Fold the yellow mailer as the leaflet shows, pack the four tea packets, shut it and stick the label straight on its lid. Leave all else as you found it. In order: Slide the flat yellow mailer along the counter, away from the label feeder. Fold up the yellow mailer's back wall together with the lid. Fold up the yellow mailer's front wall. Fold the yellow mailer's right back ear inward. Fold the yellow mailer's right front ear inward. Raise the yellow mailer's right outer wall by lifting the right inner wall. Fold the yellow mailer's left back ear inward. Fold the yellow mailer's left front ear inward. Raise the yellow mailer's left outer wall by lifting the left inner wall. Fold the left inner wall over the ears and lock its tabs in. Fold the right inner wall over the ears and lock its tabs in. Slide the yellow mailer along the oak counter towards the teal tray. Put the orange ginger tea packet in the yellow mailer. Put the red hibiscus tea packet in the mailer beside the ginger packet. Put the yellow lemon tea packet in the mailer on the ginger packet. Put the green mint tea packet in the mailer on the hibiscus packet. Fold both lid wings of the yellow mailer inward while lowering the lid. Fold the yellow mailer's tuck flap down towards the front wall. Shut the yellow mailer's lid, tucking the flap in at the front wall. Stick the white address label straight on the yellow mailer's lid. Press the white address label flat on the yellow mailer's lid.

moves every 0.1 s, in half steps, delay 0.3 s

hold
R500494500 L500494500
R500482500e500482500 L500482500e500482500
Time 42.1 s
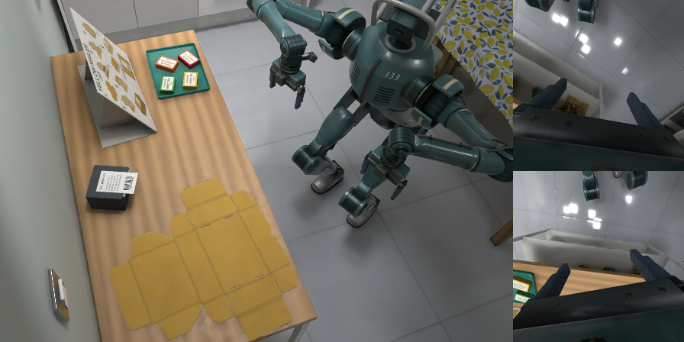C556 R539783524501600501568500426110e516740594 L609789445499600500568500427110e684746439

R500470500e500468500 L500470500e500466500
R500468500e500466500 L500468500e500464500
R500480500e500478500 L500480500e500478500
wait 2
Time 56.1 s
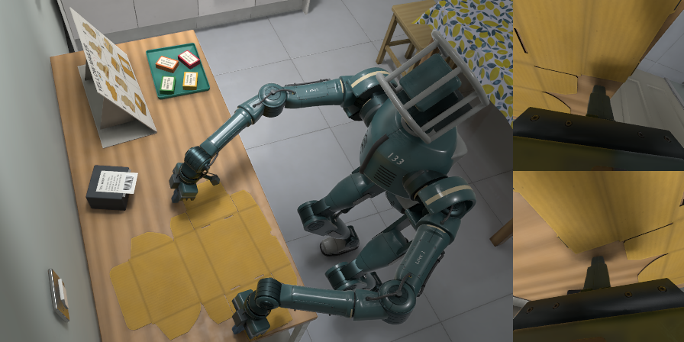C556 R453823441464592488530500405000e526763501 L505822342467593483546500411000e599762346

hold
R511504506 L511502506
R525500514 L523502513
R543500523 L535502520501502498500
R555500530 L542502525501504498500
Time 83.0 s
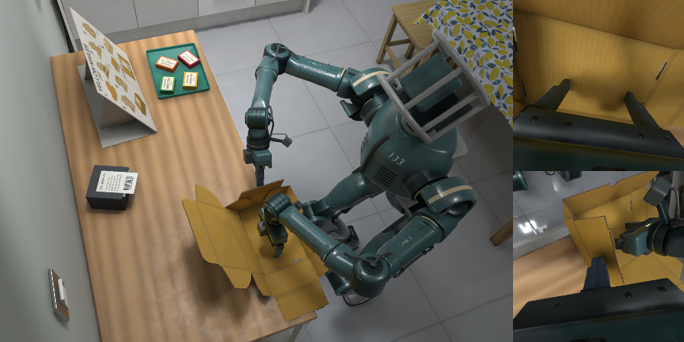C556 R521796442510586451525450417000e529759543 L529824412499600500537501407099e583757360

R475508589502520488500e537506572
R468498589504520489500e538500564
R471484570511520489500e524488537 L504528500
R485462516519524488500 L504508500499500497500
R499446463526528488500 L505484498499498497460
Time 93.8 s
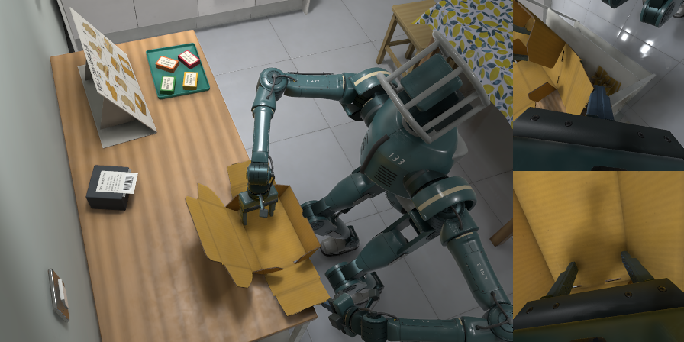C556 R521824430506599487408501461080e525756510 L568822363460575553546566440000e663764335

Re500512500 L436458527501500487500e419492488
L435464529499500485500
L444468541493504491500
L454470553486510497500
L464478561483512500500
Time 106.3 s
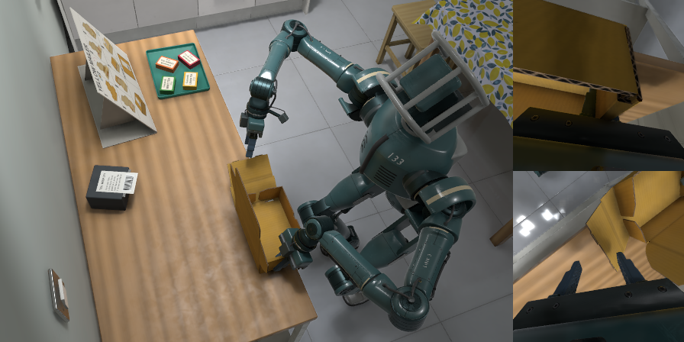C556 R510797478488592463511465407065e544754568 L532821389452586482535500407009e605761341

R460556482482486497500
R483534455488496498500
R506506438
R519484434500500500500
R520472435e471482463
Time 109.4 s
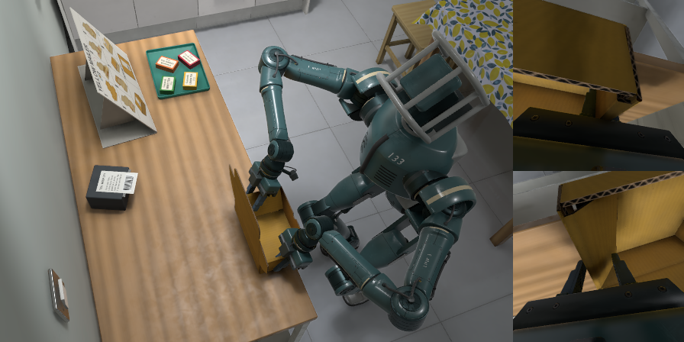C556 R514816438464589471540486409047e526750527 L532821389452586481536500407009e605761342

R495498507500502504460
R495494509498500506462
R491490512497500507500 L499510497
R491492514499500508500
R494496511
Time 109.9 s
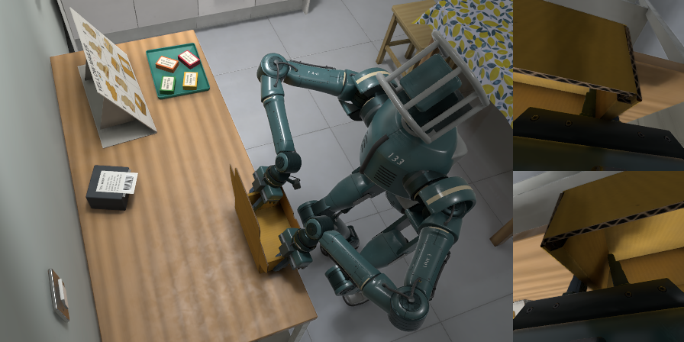C556 R514819440454587483534500406030e525749520 L532821389452586482536500407009e605761342

R497498503501502503500
hold
hold
hold
R497508501499500502506
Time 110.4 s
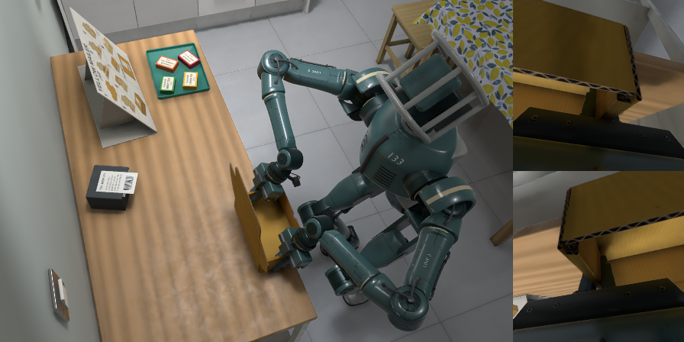C556 R513818442450585482534500406009e526749522 L532821390451585482536501407009e605761342

R497520501
R497528501500502500500
R499536502501502498506
R501540503
R499540502
R499538502
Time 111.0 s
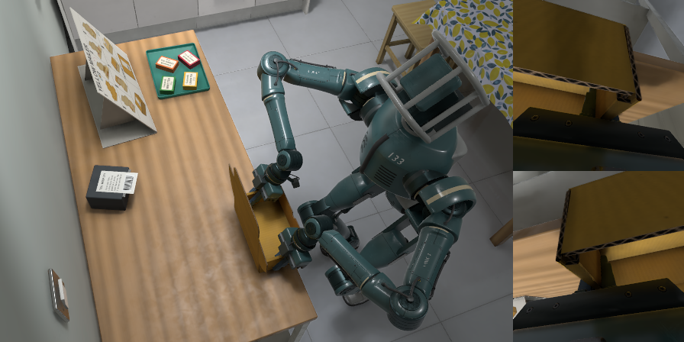C556 R513821442450584481535499406010e525750523 L532821390452586482536500407009e605761342

R499534502501502503500
R497528501
R497522501
R497514501
R497510501
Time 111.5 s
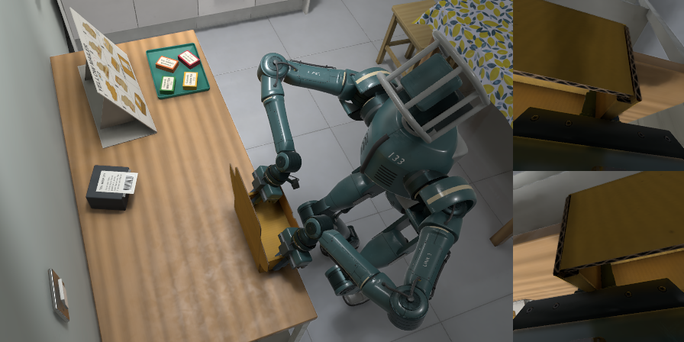C556 R513822442452586482535500406010e525751522 L532821390452586482536500407009e605761342

R497508501
hold
hold
R497500501 L497502492499502502500
R496492500 L490494492499504502500
R480486501 L477488493
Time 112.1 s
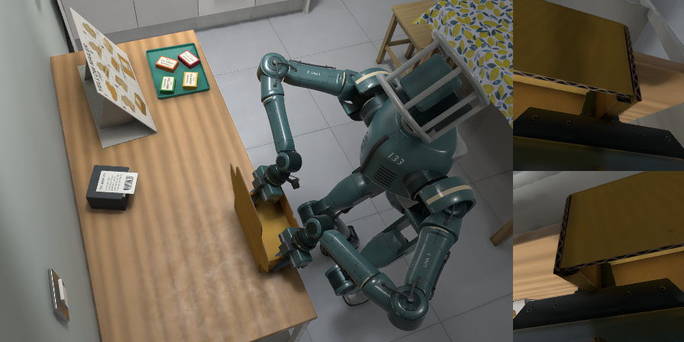C556 R513822442451585482535500406010e525751522 L532821390451585481536500407009e605761342

R464484504 L465486495
R453490506 L456490498
R448496506500498500500 L453496499498498499500
R447500505 L451500499
R447500505 L452502497
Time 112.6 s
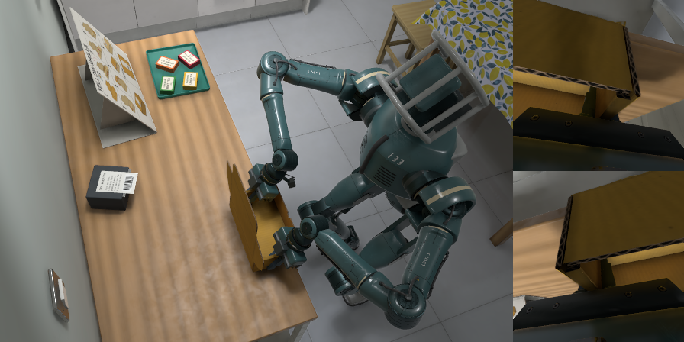C556 R508819442450585482534500406010e525750523 L526819389450585482534501406009e604760343

R453500506 L456502496500498500500
R457500505499498502500 L462500498
R467498507 L472500496
R479498505 L482500495
R488500504 L492500493498498499500
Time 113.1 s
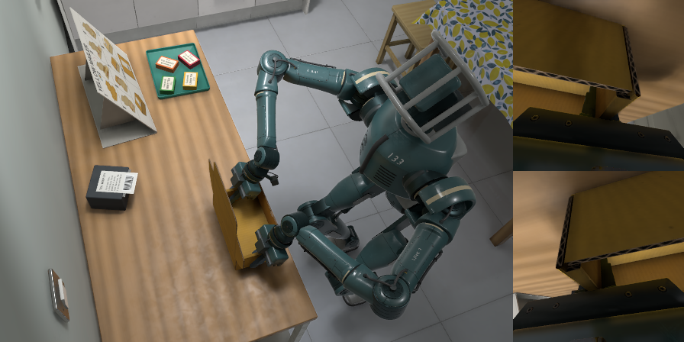C556 R495819443450585481535500406009e525751525 L513819390451585482535501406009e595760348

hold
hold
hold
B500499500
B500496500
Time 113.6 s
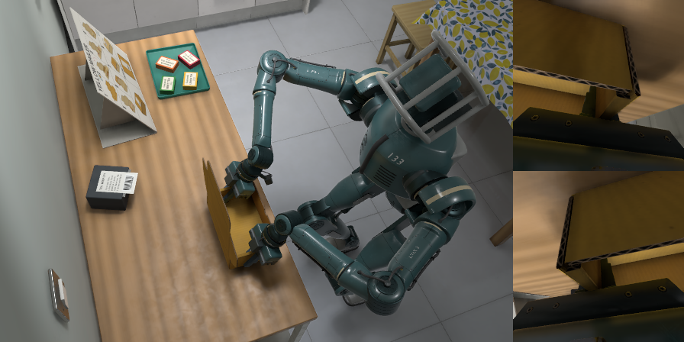C556 R492819443450584480536499407009e525752526 L510819391450585481535500406009e592760350

B501493500
B501489500
L500502494 B501485500
B501481500
B502477500
B502474500
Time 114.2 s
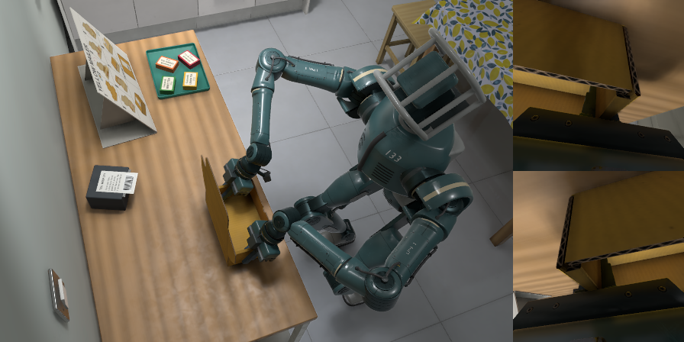C556 R490819446450584481536500407010e524752528 L508819394450585481535500406009e591760353

B502472500
R499498504 B502470500
B502468500
B502466499
B503464499
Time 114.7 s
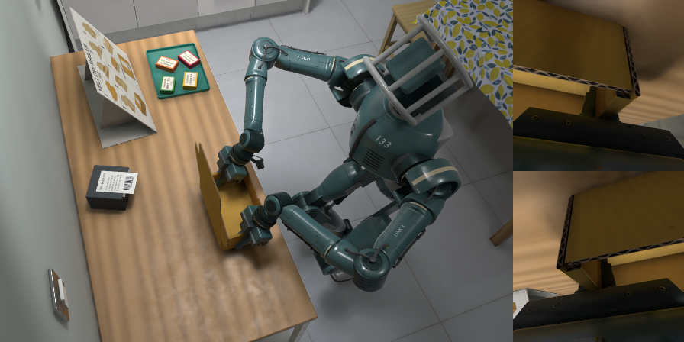C556 R484819459450584481536500407009e519752540 L503819407450585481535500406009e586760365

B503463500
B503462500
B502462500
B503462500
B503463500
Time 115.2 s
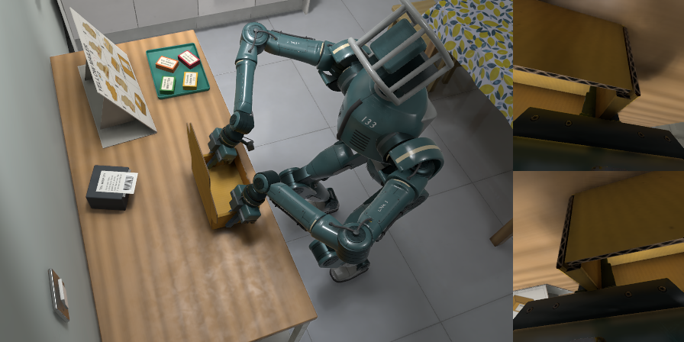C556 R477819475450584481535500406009e511752558 L495819423450585482535500406009e577760382

B503464500
B502465500
B502467500
B502470500
B502472500
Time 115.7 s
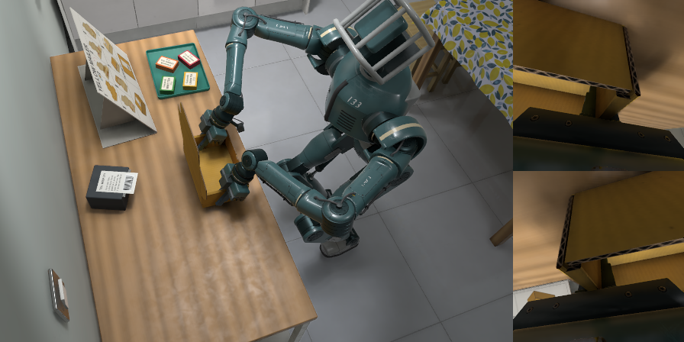C556 R467819495450584481535500406009e502752576 L485819443450585482535500406009e569760401

B502475499
B502477499
B501480500
B501484500
B501488500
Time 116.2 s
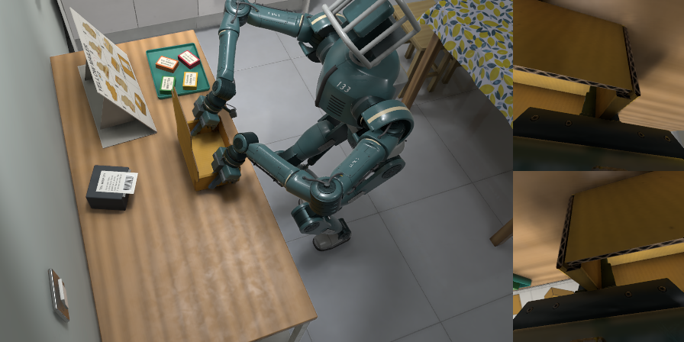C556 R460819510450584481535500406009e495752591 L479819458450585482535500406009e562760416

B501492500
hold
hold
hold
R500506500500500500490 L500506500500500500490
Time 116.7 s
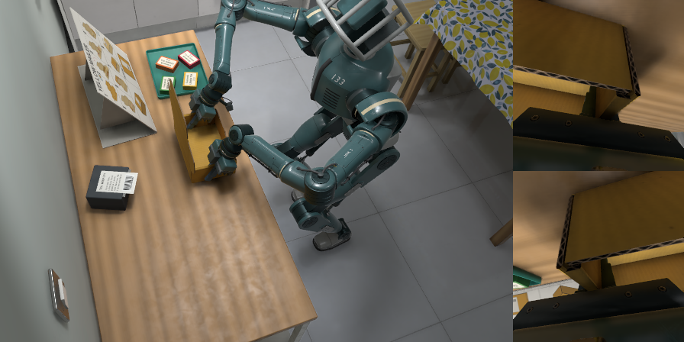C556 R457819516450584481535500406009e492752599 L476819464450585482535500406009e558760423

R500512500 L500512500
R500512500 L500512500
R500510500500500500521 L500510500500500500521
L500508500
hold
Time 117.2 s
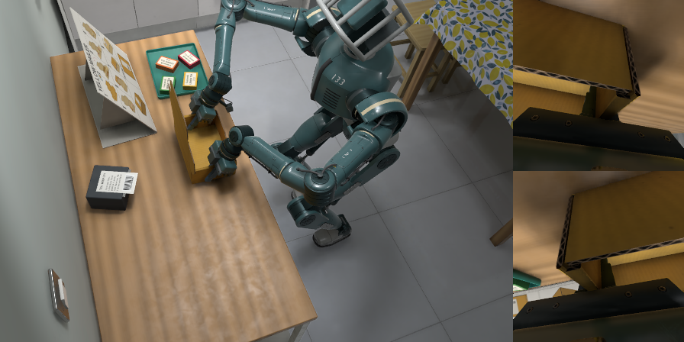C556 R458821516450584481535500406009e492752599 L476820464450585482535500406009e558761423

hold
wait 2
R500502500 L500500500
R500482500501500498500 L500480500501500496500
R500456500503500493500 L498452499503500493500
R500424500504500489500 L497420501504500489500
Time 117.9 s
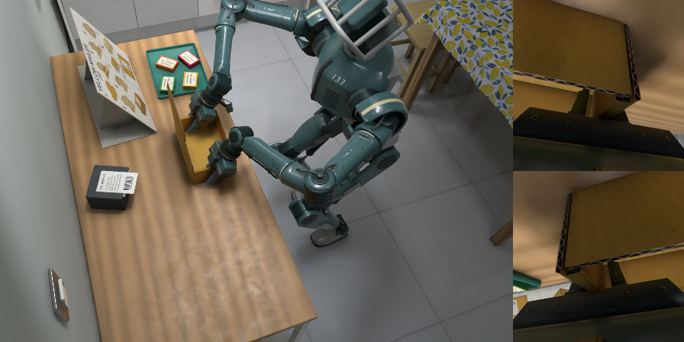C556 R458821516450585481535500406030e492753599 L476821464451585482535500406030e558762423

R501410503506500485500 L500406500506498485500
R507416520507508477500 L505414491512486485500
R515436540506518468500 L510434478518470487500
R522464560506526462500 L514456469521458489500
R525484576507532458538 L515474465523450490500
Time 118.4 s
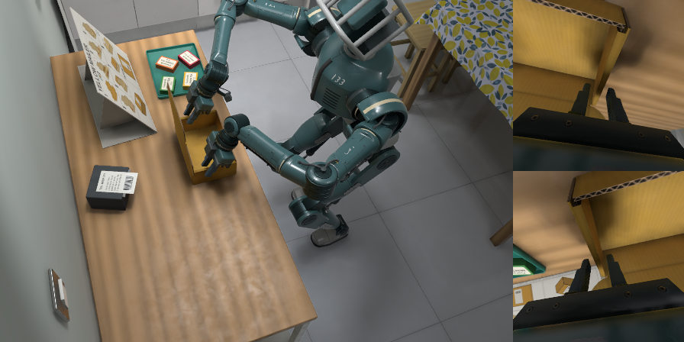C556 R458810517456588484535500406030e493746599 L476808464457589484535500406030e557754425

R518496588507536458500 L516480463525448490500
R508498593507536464500 L516482463525448490500
R484506592504528478500e511508549 L518482464523446490500
R460514590502520490500e514506548 L518482464523446490500
R447516589501518496500 L515480465525448490500
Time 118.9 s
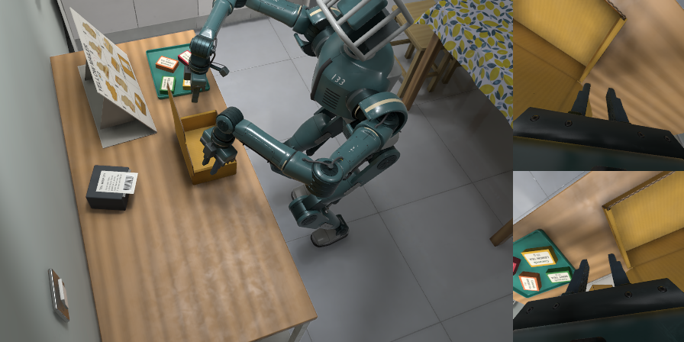C556 R463797534489599497509498400041e495743607 L480794456474596491569512429030e560750423

R446516586500516500500 L515480465525448490500
R445518588500516500500 L516480463525446490500
R445516588502516501500 L515480467525448490500
R444516586502516501500 L515482465523448490500
R444516586500516500500 L515480467523448490500
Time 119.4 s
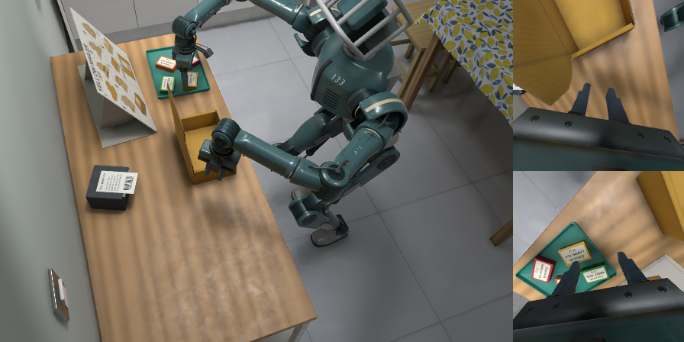C556 R453800559500600499488499401068e498746620 L485789446485599504596516476030e563750421

R446516586500516500500 L511482470521454491500
R449516583502514501500 L509486476517464494500
R457512567502512501500 L505492487510480497500
R470508546500508500500
R484504524500504500500
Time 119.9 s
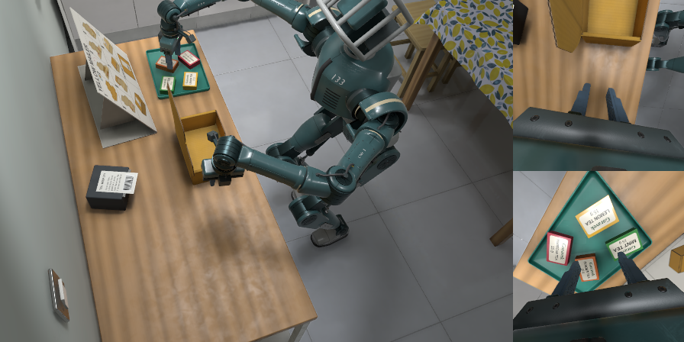C556 R437805583500600499473499404068e500750625 L489783437489597520596506526030e567750418

hold
hold
hold
R496520499
R493542497500498500500
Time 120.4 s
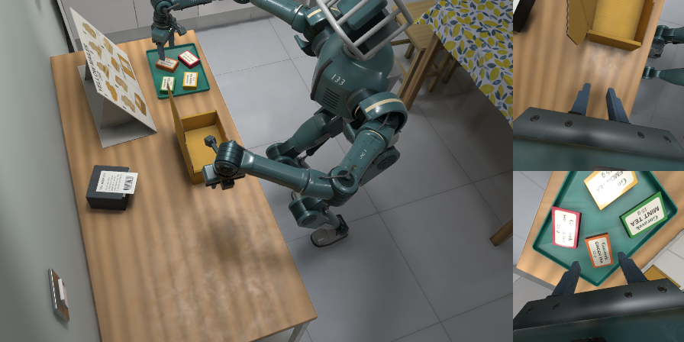C556 R430807594500600499467499406068e499752625 L489782435488596523594503535030e568750417

R493556497500496500500e495512492
R494556498e498516495
R496548500e497522497
R499542502e500516500
R500524500
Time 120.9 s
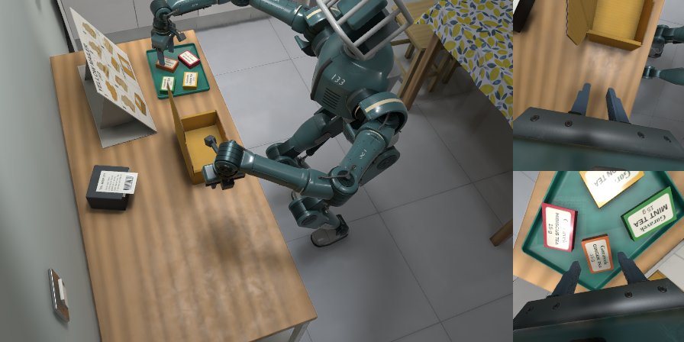C556 R429815593500600499468499405068e498754623 L489782435488597523594503535030e568750417

hold
hold
R500498500499500502495
hold
R500500500500500500500
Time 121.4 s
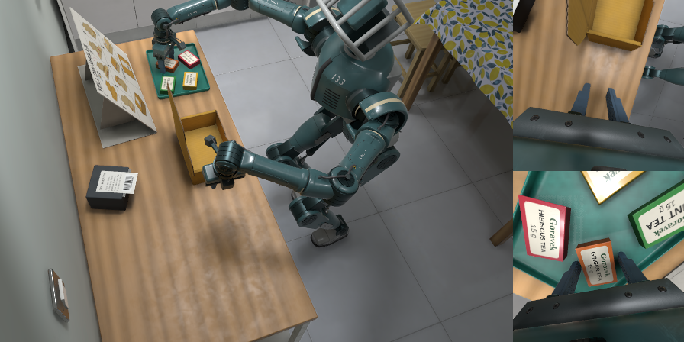C556 R429823593500600499468499405068e498758623 L489782435488597523594504535030e568750417

R500500500501500498495
hold
R500500500500500500495
hold
R500500500500500500495
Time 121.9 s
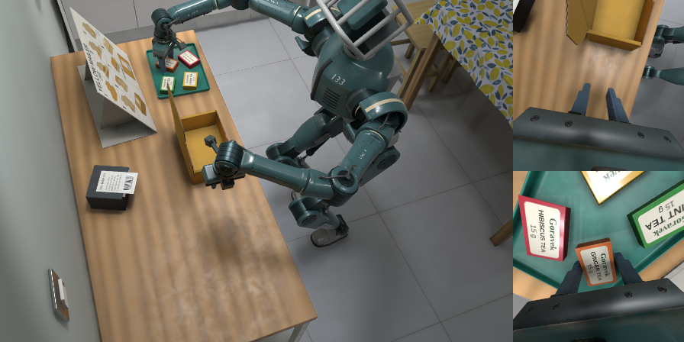C556 R429823593500600499468499405058e498758623 L489782435488597523594503535030e568750417

hold
hold
R500500500500500500495
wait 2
R501476498
R504454495500498500500
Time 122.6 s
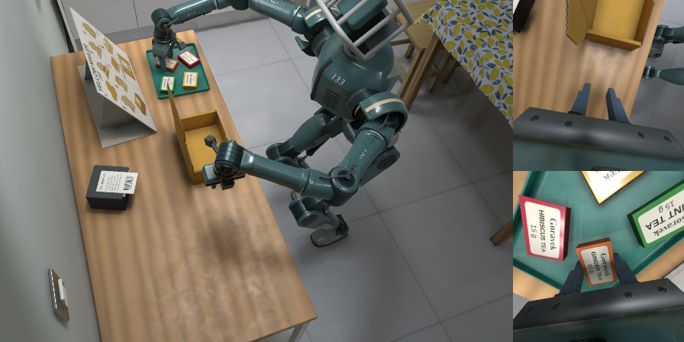C556 R429823593500600499468499405051e498758623 L489782435488597523594504535030e568750417

R518444475500496500500
R534446451500492500500
R546456430500488500500
R554468420500486500500
R558474415500486500500
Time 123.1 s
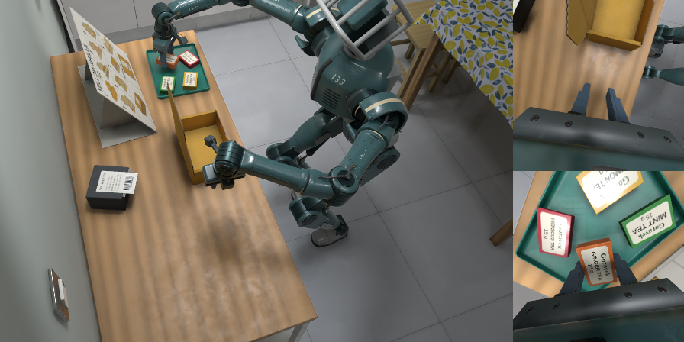C556 R432814589500600499470499404051e499754624 L489782435488597523594503535030e568750417

R556474414500486500500
R556474414500484500500e492478476
R558476415500484500500e492476471
R558476415498486499500
R558476415499486497500
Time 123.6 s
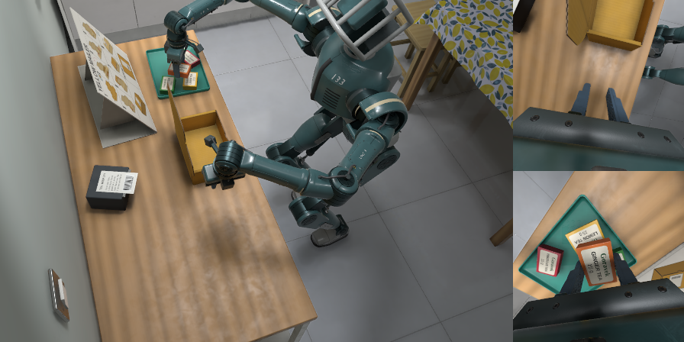C556 R447805567499600500483500401051e499750623 L489782435488597523594503535030e568750417

R556476414501486498500
R553478411500484500500
R544486406500484500500
R535494402498484499500e488486425
R529502400498482499500
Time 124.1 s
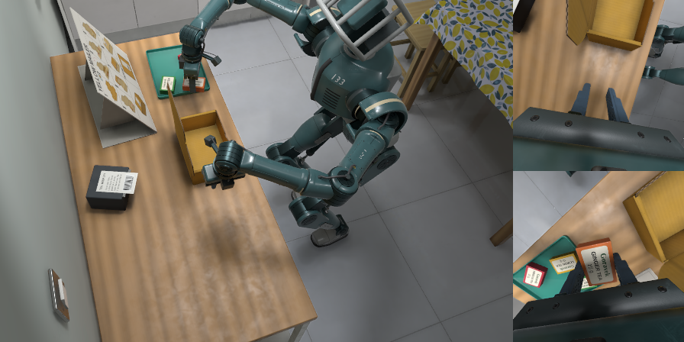C556 R463798544499600500498500400051e496744613 L489782435488597523594503535030e568750417

R527504399500482500500
R526504398500482500500
R526504397499482502500
R526504397499482502500
R526504398500482500500
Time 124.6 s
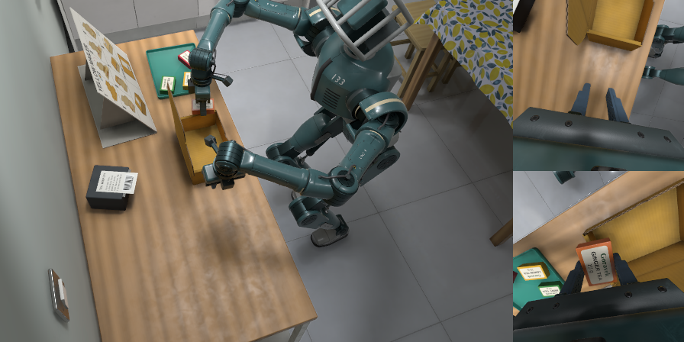C556 R472798517500600500514500401051e493742592 L489782435488597523594504535030e568750417

R524510402498484499500
R522522408497484501500
R514554439499488502500
R506584472
R499590491
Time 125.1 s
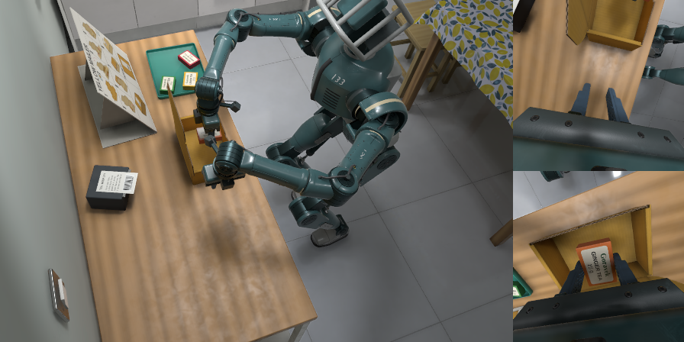C556 R479800489500600500530500405051e497745565 L489782435488597523594504535030e568750417

R499574497
R500552500e498522499
R499534502500500500513e500508500
R502516501e500506500
Re500502500
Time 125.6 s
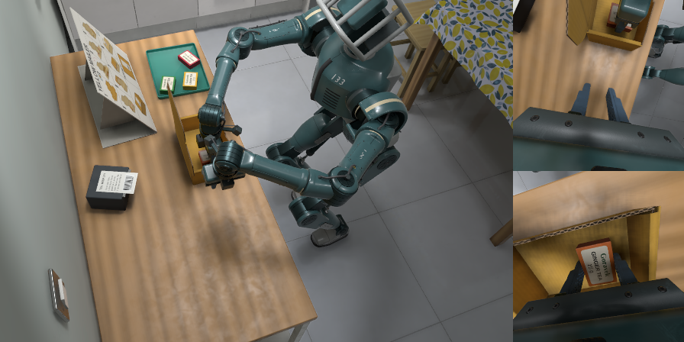C556 R480820483499600500534500406051e499755555 L489782435488597523594504535030e568750417

R500500500
hold
hold
hold
hold
hold
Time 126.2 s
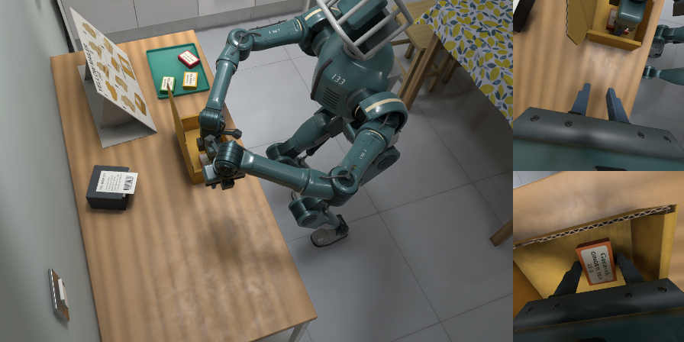C556 R480823483500600500534500406064e499757555 L489782435488597523594503535030e568750417

hold
R499498502
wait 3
R500476500
R500446500
R500418500
R500406506500502500504
R490422537500510500500
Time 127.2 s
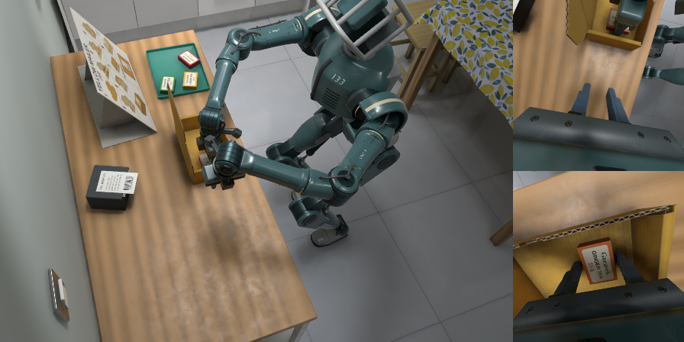C556 R480821483500600500534500406064e499756556 L489782435488597523594503535030e568750417

R482450570500520500500
R475474593498526499500
R474492602500528500500
R473498605501530498500
R473500605501532498500e493490598
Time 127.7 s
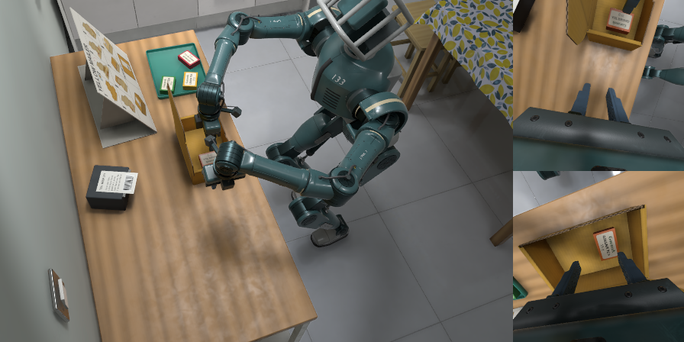C556 R478801491499600499526500403068e497745564 L489782435488596523594503535030e568750417

R473500605500532500500e500490596
R475498606500530500500e505494594
R474498603501528498500
R473500605501530498500
R472506607500530500500
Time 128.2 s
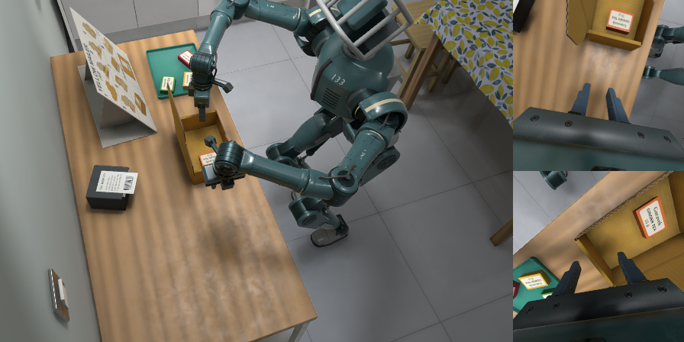C556 R471799519499600499497499400068e493742592 L489782435488596523594503535030e568750417

R471510605500528500500
R471512605503526499500
R471512605503526499500
R471512605500526500500e531510565
R472512603500526500500e531510559
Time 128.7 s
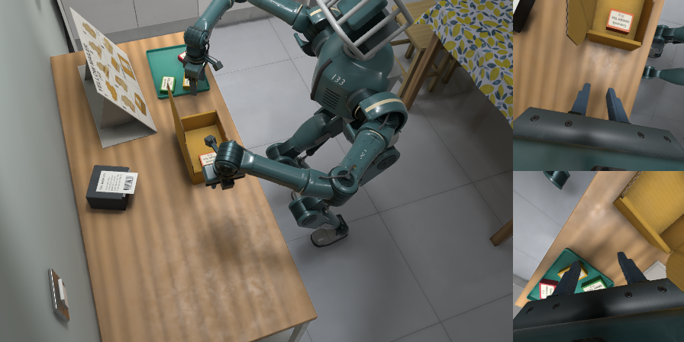C556 R463800548499600499470498405068e498744617 L489782435488596523594504535030e568750417

R472512603500526500500e533514555
R471514605500526500500e531516548
R472514603500526500500
R473512599502524501500
R478510581502520501500
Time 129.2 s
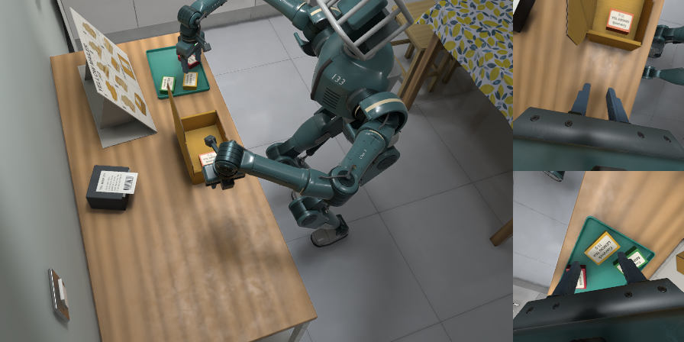C556 R455804577500600499447499415068e506748634 L489782435488596523594504535030e568750417

R484508558500514500500
R492504531500508500500
hold
hold
hold
